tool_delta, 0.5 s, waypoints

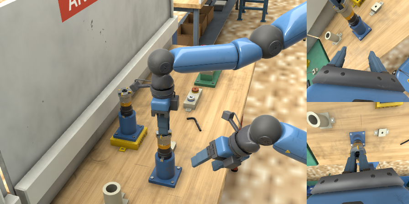R 2 649 876, 0 100 0, 24 0 97, 13. L 118 699 767, -59 74 32, 81 51 31, 68. Camera 849, -2 53 85, 100 5 0

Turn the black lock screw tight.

R500500500500500623487 L500500500
